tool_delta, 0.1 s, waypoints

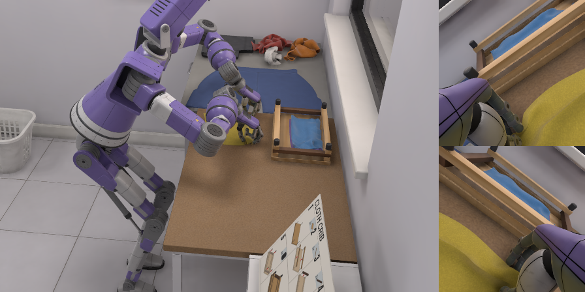R 158 1194 1951, -1 100 0, 100 1 -8, 31, tips 15 28 123, 24 76 125, 6 72 124, -10 41 59. L 175 1193 2150, -1 100 -1, -100 -1 8, 0, tips 14 -35 124, 24 -51 126, 6 -48 125, -10 -43 56. Base. Camera 1209, 2 53 85, 100 -3 0

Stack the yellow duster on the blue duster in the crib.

R500502502502501500484t500508499i499489499m500493500r500502497 L500502503500499500500t502492498i498506498m500505497r500501501 B500500500
